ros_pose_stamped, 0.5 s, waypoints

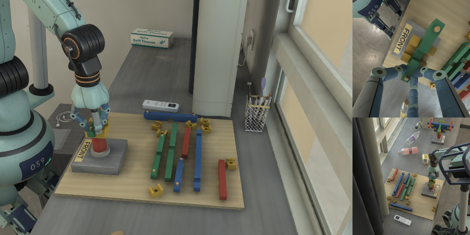R 310 -15 958, -5 5 -100, 95 32 -3, 11, tips 0 -18 145, 6 10 141, -5 10 141. Base. Camera 801 -591 1466, -33 77 -54, 91 41 3
pose: {position: {x: 0.3097, y: -0.0152, z: 0.9581}, orientation: {x: -0.583, y: -0.812, z: -0.007, w: 0.034}}
gripper: {position: 0.0107}
thumb: {thumb_x: 0.0000, thumb_y: -0.0181, thumb_z: 0.1452}
index: {index_x: 0.0057, index_y: 0.0095, index_z: 0.1414}
middle: {middle_x: -0.0047, middle_y: 0.0098, middle_z: 0.1410}
base: {forward: 0.0000, left: 0.0000, turn_left: 0.000}

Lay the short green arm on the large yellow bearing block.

pose: {position: {x: 0.3098, y: -0.0154, z: 0.9583}, orientation: {x: -0.583, y: -0.812, z: -0.007, w: 0.034}}
gripper: {position: 0.0078}
thumb: {thumb_x: 0.0000, thumb_y: -0.0197, thumb_z: 0.1452}
index: {index_x: 0.0062, index_y: 0.0100, index_z: 0.1415}
middle: {middle_x: -0.0052, middle_y: 0.0103, middle_z: 0.1410}
